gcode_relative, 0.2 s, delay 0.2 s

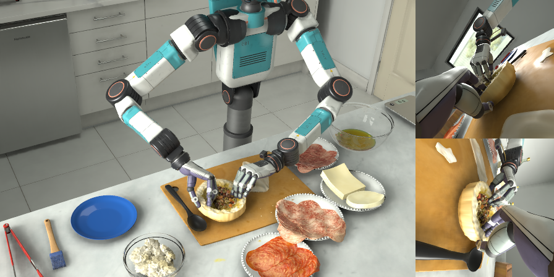R 444 -411 47, 56 -20 -81, 34 94 1, 17, tips 15 32 123, 21 65 123, 4 62 123, -12 62 120, -28 61 108. L 449 -286 37, 21 -62 -76, 3 78 -63, 18, tips 15 -31 123, 21 -65 123, 4 -63 124, -13 -63 120, -28 -63 108. Camera 1549 -1045 1158, -71 42 -56, 49 87 2

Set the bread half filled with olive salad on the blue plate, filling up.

T1 G91 G1 X0.0 Y0.0 Z0.0 A0.0 B0.0 C0.0 S0.0
T1 M100 (thumb) 0.8 6.0 -2.1
T1 M100 (index) -0.4 -2.1 -0.5
T1 M100 (middle) -0.1 -1.2 -0.1
T1 M100 (ring) 0.0 -1.6 -0.5
T1 M100 (little) -0.1 -2.3 -0.1
T2 G91 G1 X0.0 Y0.0 Z0.0 A0.0 B0.0 C0.0 S0.0
T2 M100 (thumb) 1.1 -5.6 -1.8
T2 M100 (index) 0.0 2.7 -0.4
T2 M100 (middle) -0.1 1.2 -0.7
T2 M100 (ring) -0.1 1.3 0.4
T2 M100 (little) 0.4 1.4 -0.4
